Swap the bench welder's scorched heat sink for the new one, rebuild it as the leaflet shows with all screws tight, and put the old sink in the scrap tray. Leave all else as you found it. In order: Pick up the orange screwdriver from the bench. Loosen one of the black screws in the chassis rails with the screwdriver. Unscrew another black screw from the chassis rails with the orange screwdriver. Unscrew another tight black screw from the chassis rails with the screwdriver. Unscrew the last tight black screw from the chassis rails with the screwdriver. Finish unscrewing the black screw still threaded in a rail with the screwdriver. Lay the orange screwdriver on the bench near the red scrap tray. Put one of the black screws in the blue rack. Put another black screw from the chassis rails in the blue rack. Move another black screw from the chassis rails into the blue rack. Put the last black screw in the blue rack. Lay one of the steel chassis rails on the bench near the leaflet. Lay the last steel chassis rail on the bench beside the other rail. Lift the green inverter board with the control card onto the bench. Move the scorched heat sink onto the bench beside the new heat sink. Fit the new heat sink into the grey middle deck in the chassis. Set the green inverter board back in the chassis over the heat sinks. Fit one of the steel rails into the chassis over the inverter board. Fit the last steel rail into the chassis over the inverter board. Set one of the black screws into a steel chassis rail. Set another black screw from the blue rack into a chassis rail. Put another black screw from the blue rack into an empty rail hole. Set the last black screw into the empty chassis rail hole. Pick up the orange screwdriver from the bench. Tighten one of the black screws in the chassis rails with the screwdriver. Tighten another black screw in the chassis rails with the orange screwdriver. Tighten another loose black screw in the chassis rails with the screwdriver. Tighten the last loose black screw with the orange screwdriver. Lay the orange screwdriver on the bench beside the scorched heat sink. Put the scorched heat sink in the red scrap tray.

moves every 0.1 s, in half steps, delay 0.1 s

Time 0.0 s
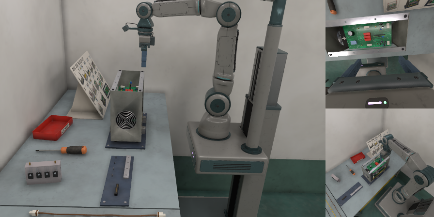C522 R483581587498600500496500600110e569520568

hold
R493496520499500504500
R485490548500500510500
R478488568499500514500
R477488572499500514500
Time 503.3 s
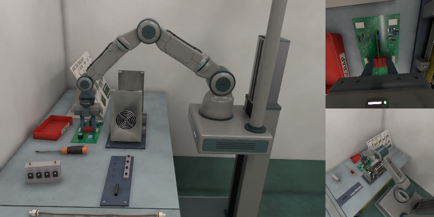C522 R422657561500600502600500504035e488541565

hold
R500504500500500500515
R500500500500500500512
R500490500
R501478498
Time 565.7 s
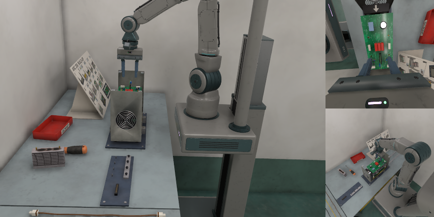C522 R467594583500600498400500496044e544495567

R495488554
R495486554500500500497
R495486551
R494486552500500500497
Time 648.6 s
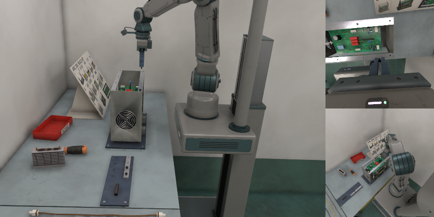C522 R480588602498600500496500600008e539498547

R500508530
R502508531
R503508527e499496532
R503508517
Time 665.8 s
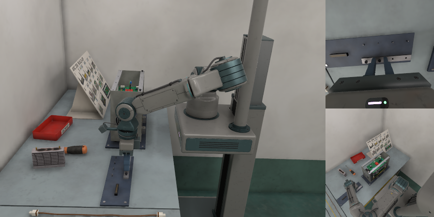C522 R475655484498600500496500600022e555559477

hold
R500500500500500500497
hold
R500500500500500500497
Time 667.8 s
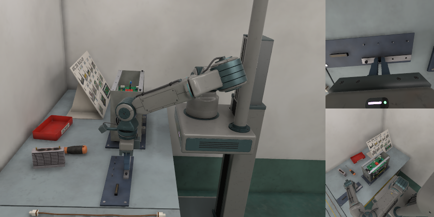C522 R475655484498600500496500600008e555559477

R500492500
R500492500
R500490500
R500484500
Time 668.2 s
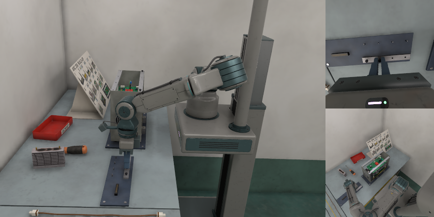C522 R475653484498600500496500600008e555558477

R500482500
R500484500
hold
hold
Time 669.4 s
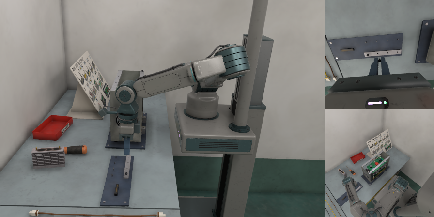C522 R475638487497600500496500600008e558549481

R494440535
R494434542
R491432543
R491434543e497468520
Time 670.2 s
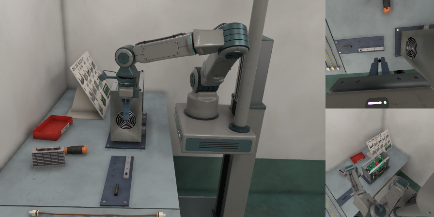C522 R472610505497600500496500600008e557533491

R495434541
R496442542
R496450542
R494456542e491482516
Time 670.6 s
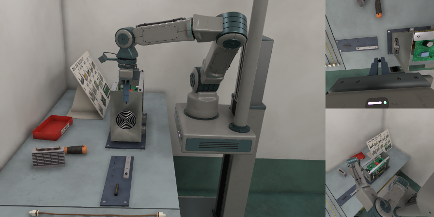C522 R471597514497600500496500600008e556526496

R493460544
R496460542
R498462543
R494478555e483482517
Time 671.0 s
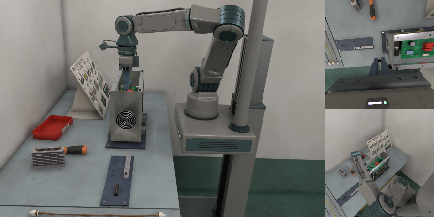C522 R470587525497600500496500600008e555522500

R488496568
R483504574
R482502576e458482524
R484502575
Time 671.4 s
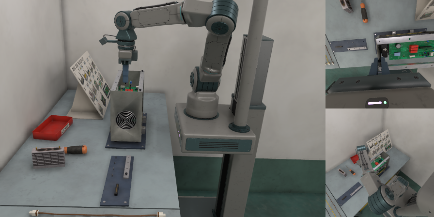C522 R467587539498600500496500600008e547518505

R487500575
R488496578e460480530
R484496580
R482496576
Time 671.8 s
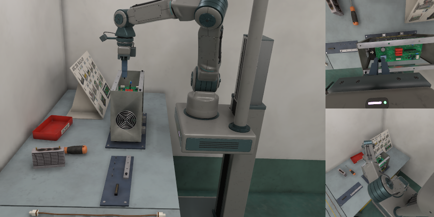C522 R463587558498600500496500600008e538513513

R483496577e457486538
R485498578
R482500579
R482498579e455488544
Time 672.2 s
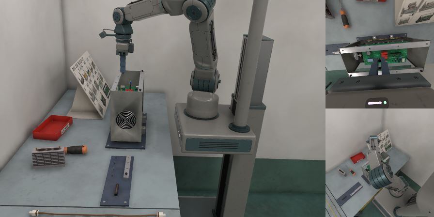C522 R460587575498600500496500600008e529509522

R483498577
R482500571
R484500573
R484500575e455502541
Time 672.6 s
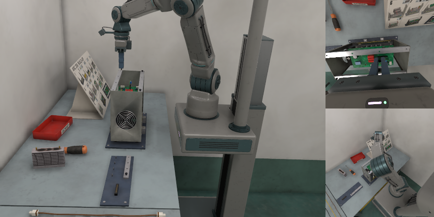C522 R456587589498600500496500600008e520507532

R487500575
R490504557
R494506538
R496510529
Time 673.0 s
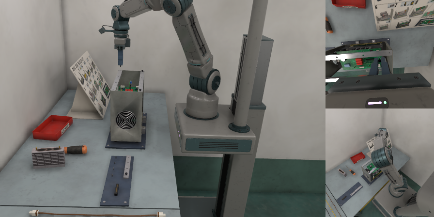C522 R454587602498600500496500600008e512508539

R495510531
R494508532
R496508529
R498510516
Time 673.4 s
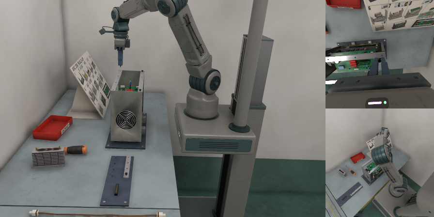C522 R453589609498600500496500600008e507509543

R499510504
R500510500
R500510500
R499506502
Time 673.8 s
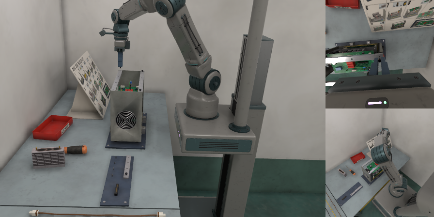C522 R453592609498600500496500600008e506510543

hold
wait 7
R500502500
R498504499
R498506499
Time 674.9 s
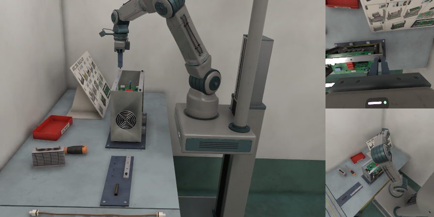C522 R453592609498600500496500600008e506510543

R500506500
R502506501
R502504501
R501504498
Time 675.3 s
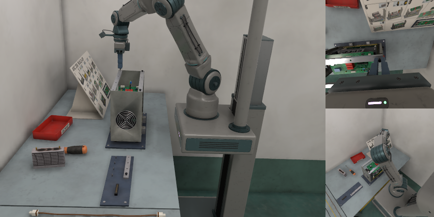C522 R453594609498600500496500600008e505511543

R501504498
hold
hold
hold
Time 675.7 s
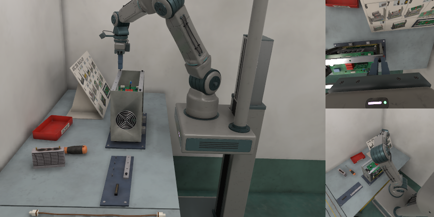C522 R453594609498600500496500600008e505511543

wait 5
R500502500
R499504502
hold
R499502502
R500502500
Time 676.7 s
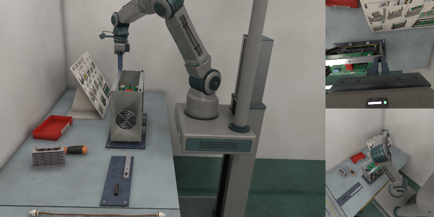C522 R453595609498600500496500600008e505511543

R500504500
hold
R500502500
hold
hold
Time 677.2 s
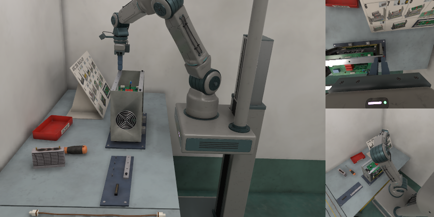C522 R453595609497600500496500600008e505511543

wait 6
R501502498
hold
R501502498
hold
R500502500
hold
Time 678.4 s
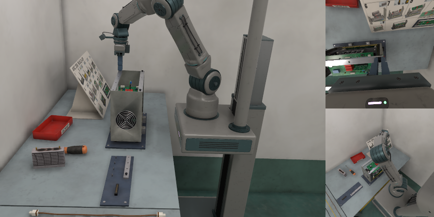C522 R453596609497600500496500600008e505511543

R500502500
hold
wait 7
R500498500
R500498500500500500514
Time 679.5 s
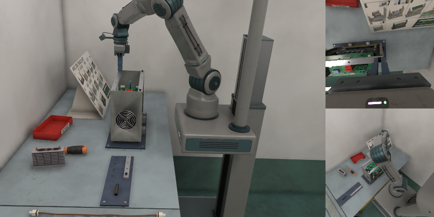C522 R453596609498600500496500600008e505511543

hold
hold
hold
R500498503
R500492503
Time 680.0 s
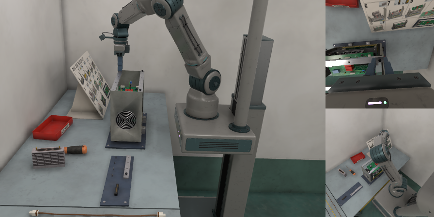C522 R453596609498600500496500600022e505511543

R499486502
R498484499
R500484500
R500490500
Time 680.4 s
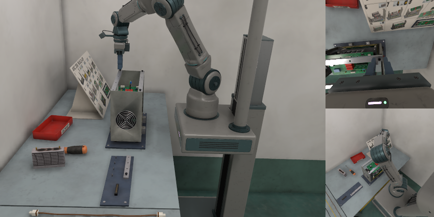C522 R453593609498600500496500600022e506510543

hold
hold
R500500500
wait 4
R502494487
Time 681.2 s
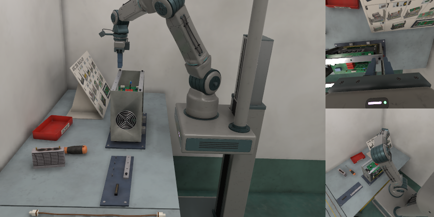C522 R453592609498600500496500600022e506510543

R504488471
R509484464
R510486463
R511492448
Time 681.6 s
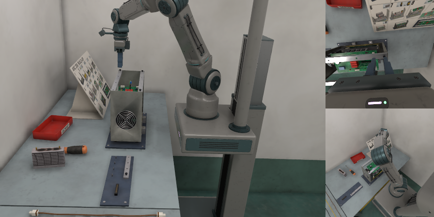C522 R454590604497600500496500600022e512508540

R512498432e537496460
R512500427
R509498430
R509498430
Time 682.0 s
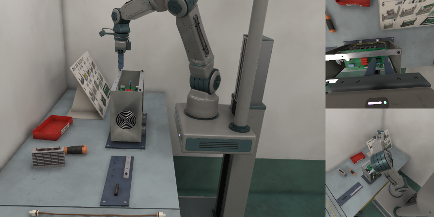C522 R456589589497600500496499600022e520508531

R510498428e535508459
R509500427
R507500426
R509502427
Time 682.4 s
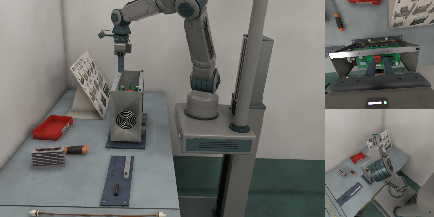C522 R458589573497600500496499600022e528509522

R510504425e533514462
R511504424
R514502426
R515502429e535516466
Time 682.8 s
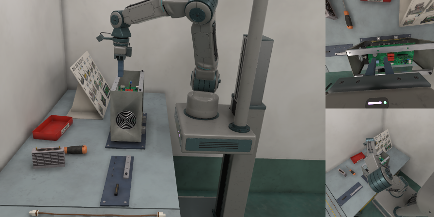C522 R460589557497600500496499600022e537512514

R512502429
R509502427
R510500425e530518472
R510500425
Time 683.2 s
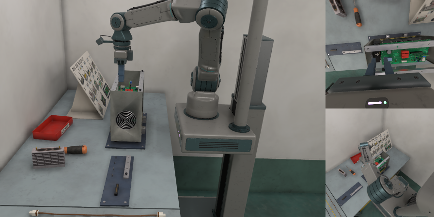C522 R463590539497600500496500600022e544516507

R511500424
R511498424e529520477
R513500425
R514508426
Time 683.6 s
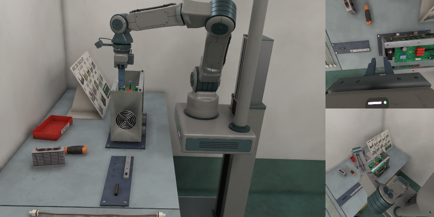C522 R465589525497600500496499600022e551521502

R516516430e527522477
R518520429
R517522426
R518522429e521524478
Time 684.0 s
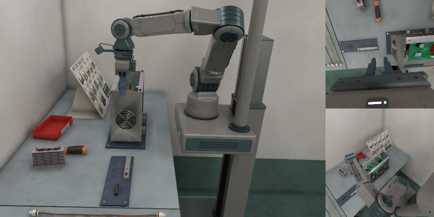C522 R469593508497600500496499600022e556526497

R518522431
R519522430
R521522431
R520522433e519528481
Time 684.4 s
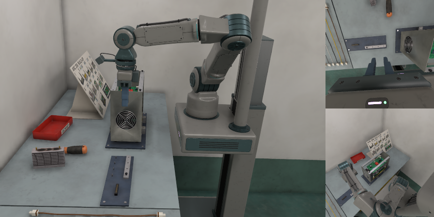C522 R473598493498600500496499600022e561531493

R518526434
R513544452
R506564475
R498578489
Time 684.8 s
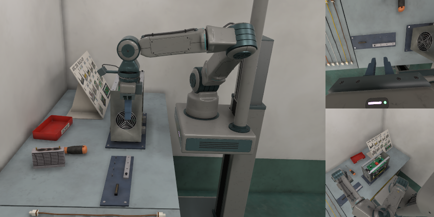C522 R476606481497600501496499600022e563537489

R497582490e489538475
R499580487
R499578487
R498576486
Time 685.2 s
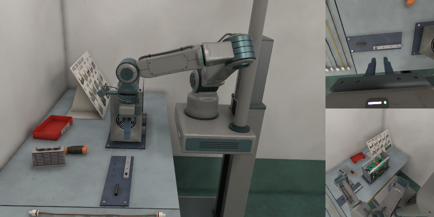C522 R476624478498600500496500600022e561545483

R499576484
R501576486
R500572490e490544480
R499556494
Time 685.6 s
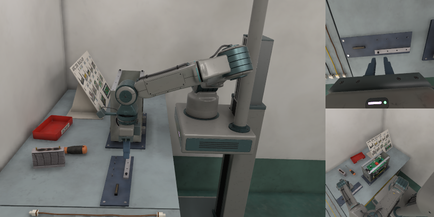C522 R476641475498600500496500600022e558554479

R501542498
R502532501
R502528501
R500516500
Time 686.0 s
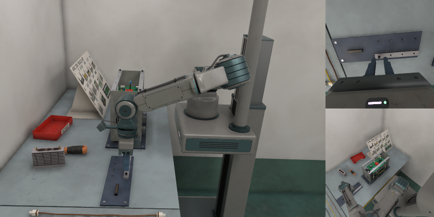C522 R476650475498600500496500600022e557558477

hold
hold
hold
R500500500
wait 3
R499504502
R497508500
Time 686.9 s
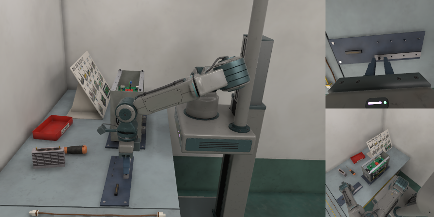C522 R476652475497600500496500600022e557559477

R498512499
R500512500
R500510500
R500510500
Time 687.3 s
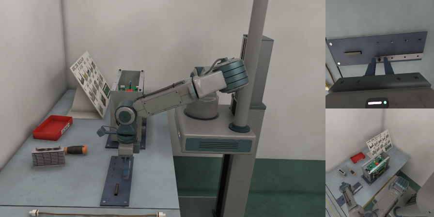C522 R476654475497600500496500600022e556560477

hold
hold
R502500501
hold
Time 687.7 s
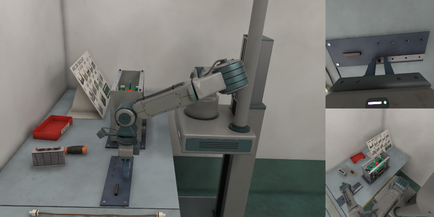C522 R476655475498600500496500600022e556561476

R500500500
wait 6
R500500500500500500497
hold
hold
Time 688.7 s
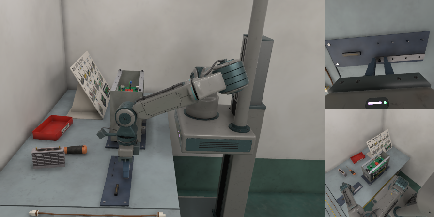C522 R476655474497600500496500600019e556561476

hold
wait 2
R500498500500500500497
hold
R500500500500500500497
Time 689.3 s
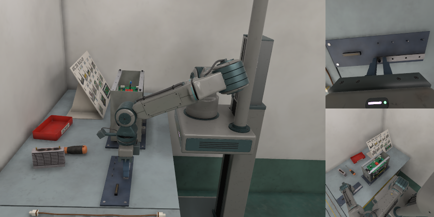C522 R476655474497600500496500600016e556561476

hold
R500500500500500500497
hold
R500500500500500500497
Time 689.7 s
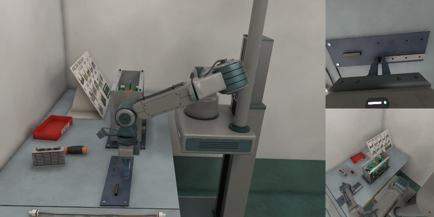C522 R476655474497600500496500600010e556561476

hold
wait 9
R500496500
R500494500
R500494500
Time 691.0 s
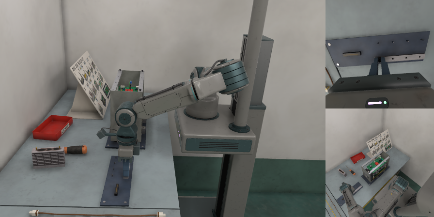C522 R476654474497600500496500600008e556560476

R500494500
R500490500
R500486500
R500482500
